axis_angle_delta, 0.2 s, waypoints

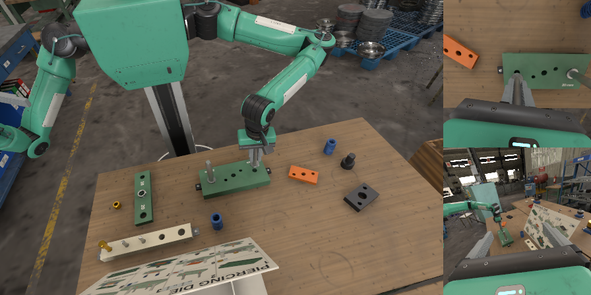R 500 -272 418, 37 91 -16, 93 -38 2, 110. L 504 301 98, -1 0 -100, -17 -99 0, 15. Base. Camera 963 132 697, -67 9 -74, 21 97 -8

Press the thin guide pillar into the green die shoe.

right position: 0.0 0.0 0.0; rotation: 0.17 -0.99 0.00 0.1
left position: 0.2 -0.1 -0.8; rotation: 0.07 -1.00 0.00 0.4; gripper: 0.0
base: 0.0 0.0 0.0
